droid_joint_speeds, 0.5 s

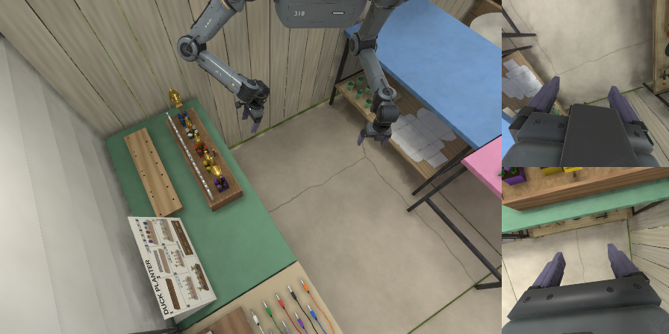R joints 10 52 -67 116 -60 -75 7, 211 -275 983, 16 -27 -95, -84 -54 1, 80. L joints -21 -4 13 108 -11 -87 -3, 301 298 978, 0 0 -100, 0 -100 0, 94. Torso joints 723. Base. Camera 1038 -145 2117, -46 -8 -89, -7 100 -6

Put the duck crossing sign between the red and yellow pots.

[0.02, 0.02, -0.02, 0.01, 0.03, 0.00, -0.01, 0.15, 0.01, 0.00, -0.02, -0.01, 0.00, 0.00, 0.01, 0.00, 0.000, -0.110, 0.177, 0.004]
